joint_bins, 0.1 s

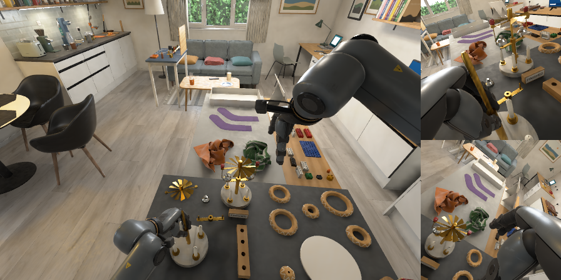R joints 66 57 -36 110 -121 96 -126, 539 -90 484, 0 0 -100, 100 0 0, 96, tips 17 -13 122, 29 106 123, 6 107 125, -18 107 121. L joints -22 18 -19 123 16 -49 24, 442 158 137, 8 -40 -91, -100 0 -8, 6, tips 16 -35 123, 24 -58 124, 6 -57 125, -14 -43 56. Torso joints 844. Base. Camera 136 16 792, 78 14 -62, 17 -98 0

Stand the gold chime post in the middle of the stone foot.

129 127 128 128 128 128 128 255 128 128 128 128 128 128 128 128 128 128 128 128 128 127 127 127 125 129 128 0 128 128 128 128 128 128 128 128 128 128 128 128 128 128 128 128
